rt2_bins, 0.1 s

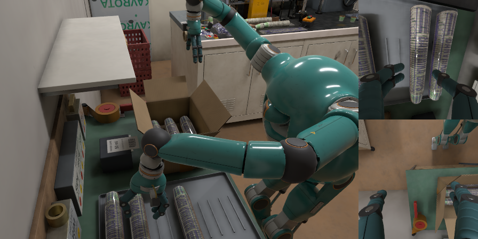R 354 -383 283, 0 -2 -100, 0 100 -2, 126, tips 0 -75 146, 12 74 147, -12 74 147. L 680 250 93, 22 1 -98, 98 0 22, 57, tips 0 37 146, 12 -36 146, -12 -36 146. Base. Camera 700 753 727, -20 -81 -56, -97 24 0

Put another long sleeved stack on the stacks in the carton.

0 128 128 128 128 128 128 0 128 128 128 128 128 128 128 128 128 130 126 120 128 128 128 140 128 128 128 128 128 128 128 128 128 128 128 128
